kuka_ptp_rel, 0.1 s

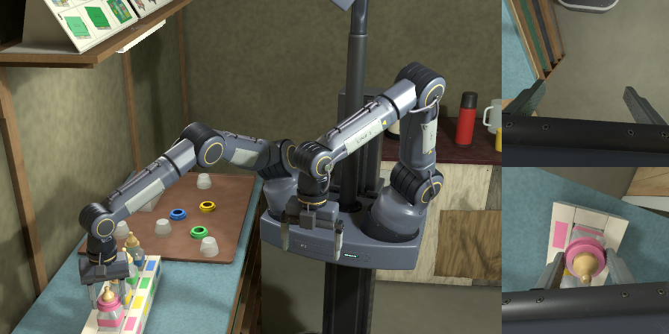R joints 8 60 -36 47 13 70 113, 610 -442 127, 0 -1 -100, 62 -79 1, 56. L joints -36 34 -6 89 -15 69 38, 445 15 279, 0 0 -100, 0 100 0, 110. Torso joints 563. Base. Camera 1516 304 988, -84 -34 -41, -37 93 -1

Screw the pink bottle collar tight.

R: PTP_REL {A1 0.22, A2 0.00, A3 0.50, A4 -0.30, A5 -0.61, A6 0.02, A7 -2.93}
R: GRIP(45.9)
